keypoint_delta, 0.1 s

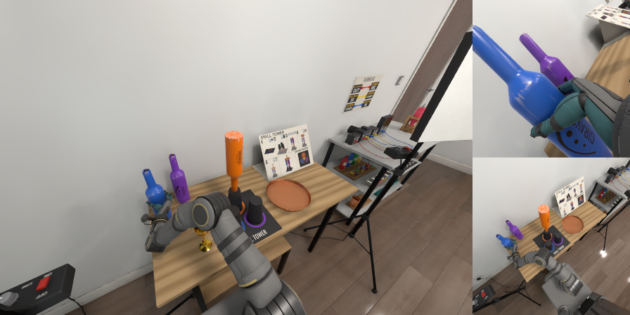R -369 568 503, -78 0 63, 63 1 78, 66, tips 13 0 105, 17 80 107, 3 76 105. Base. Camera 705, 0 56 83, 100 0 0

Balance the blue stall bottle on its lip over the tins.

R500480500510500512490500487t502542494i500476501m500483497
